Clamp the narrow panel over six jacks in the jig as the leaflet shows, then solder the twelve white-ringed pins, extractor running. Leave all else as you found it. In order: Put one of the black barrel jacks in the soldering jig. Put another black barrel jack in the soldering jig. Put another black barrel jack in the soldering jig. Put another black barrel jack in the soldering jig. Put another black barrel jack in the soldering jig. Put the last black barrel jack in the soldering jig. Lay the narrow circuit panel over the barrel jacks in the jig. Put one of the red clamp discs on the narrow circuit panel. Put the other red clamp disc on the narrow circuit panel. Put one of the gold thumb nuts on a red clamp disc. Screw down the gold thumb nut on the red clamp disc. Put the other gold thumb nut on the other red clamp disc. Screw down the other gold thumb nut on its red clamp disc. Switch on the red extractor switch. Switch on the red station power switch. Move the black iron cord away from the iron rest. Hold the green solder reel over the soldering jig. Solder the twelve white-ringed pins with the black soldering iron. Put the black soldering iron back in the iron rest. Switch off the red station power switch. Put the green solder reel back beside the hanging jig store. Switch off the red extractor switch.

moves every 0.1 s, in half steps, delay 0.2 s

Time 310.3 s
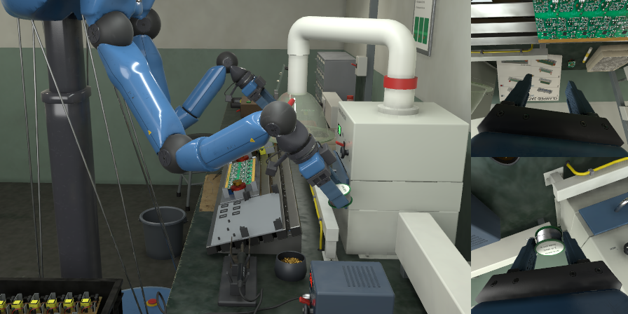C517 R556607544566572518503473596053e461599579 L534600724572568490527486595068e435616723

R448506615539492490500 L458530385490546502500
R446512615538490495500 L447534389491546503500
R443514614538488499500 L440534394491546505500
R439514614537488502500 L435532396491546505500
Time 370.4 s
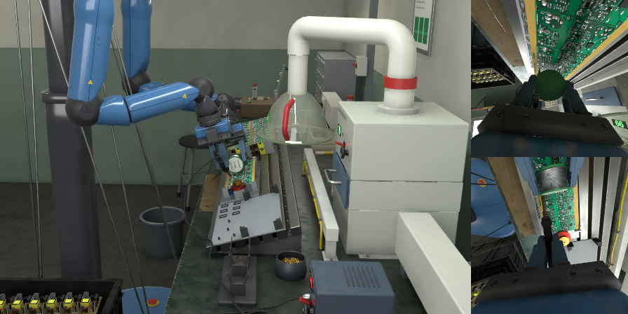C517 R491622637526597501596474495015e401573606 L500628659516568428596472496052e415575724

L501500497
L501500496
L500498494
hold
L499498498
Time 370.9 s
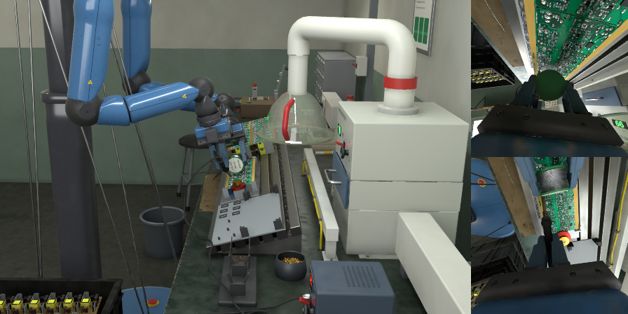C517 R491622637526597501596474495015e401573606 L500628658516568428596472496052e415575724

hold
hold
hold
hold
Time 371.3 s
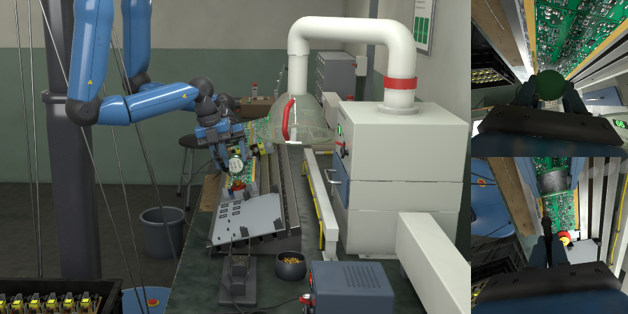C517 R491622637526597501596474495015e401573606 L500628658517568428596472496052e415575724

hold
hold
hold
hold
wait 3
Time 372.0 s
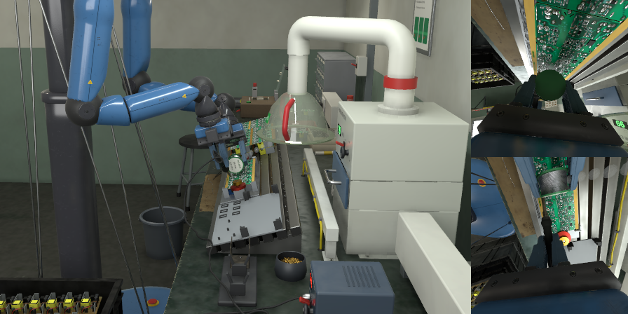C517 R491622637526597501596474495015e401573606 L500628658517568428596472496052e415575724

hold
hold
hold
hold
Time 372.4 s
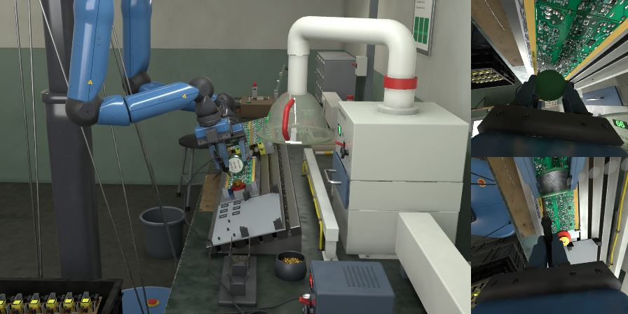C517 R491622637526597501596474495015e401573606 L500628658516568428596472496052e415575724

hold
hold
hold
hold
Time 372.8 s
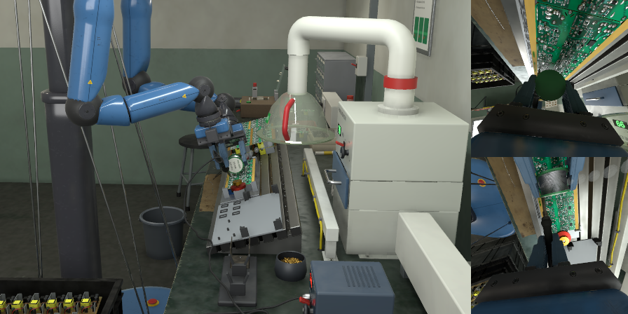C517 R491622637526597501596474495015e401573606 L500628658516568428596472496052e415575724

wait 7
R497494499 L499496504
R496486495 L498492507
R496486484 L496488501
R496492472 L496488489
R496498461 L495492470
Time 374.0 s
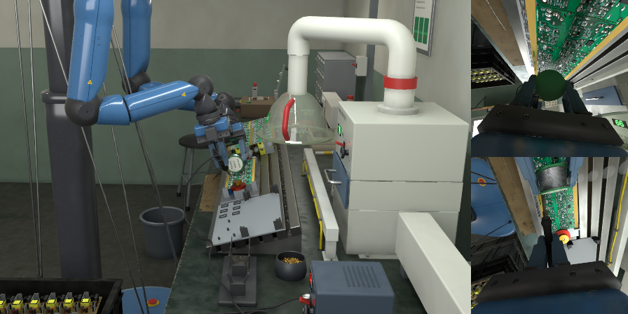C517 R490620634526597500596474495015e401573606 L499627658516568428596472496052e414575724

R497500456 L497496456
R499504468 L498500460
R502508482 L500502470
R504510492 L501506485
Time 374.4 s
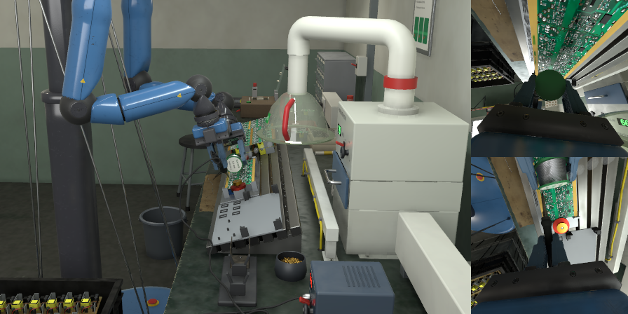C517 R490621627526596501596474495015e397572608 L499626651516568429596472496052e416575724

R502508499 L502510495
R501504502
R500502500
hold
